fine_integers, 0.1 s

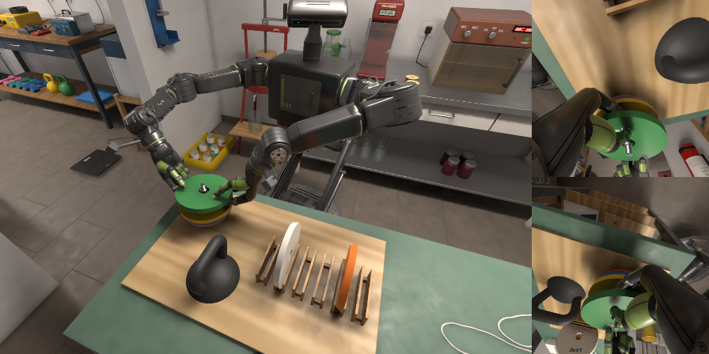R 623 -93 120, 17 96 -22, -11 -20 -97, 18, tips 16 35 123, 25 66 127, 8 68 129, -10 43 55, -22 41 51. L 590 17 117, 51 -79 -32, 22 -24 95, 17, tips 17 -35 124, 21 -66 127, 6 -67 128, -10 -43 56, -22 -42 51. Base. Camera 941 396 637, -62 -41 -67, -54 84 -1
62317,-9302,11987,-17795,2229,-672,1755,1623,3454,12314,2516,6606,12741,813,6813,12866,-1001,4254,5479,-2201,4133,5069,59006,1695,11691,18221,5912,3543,1656,1740,-3493,12365,2072,-6596,12714,632,-6702,12752,-1035,-4267,5591,-2191,-4169,5081,0,0,0

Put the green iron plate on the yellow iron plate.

62020,-10357,11415,-17805,2250,-671,18,1577,3386,12339,2415,5987,12533,713,6062,12515,-1018,4291,5500,-2135,4089,5120,58320,2760,11475,18266,5870,3551,84,1751,-3478,12369,1968,-5909,12569,581,-5957,12453,-1056,-4296,5573,-2132,-4102,5091,-3,-3,-1
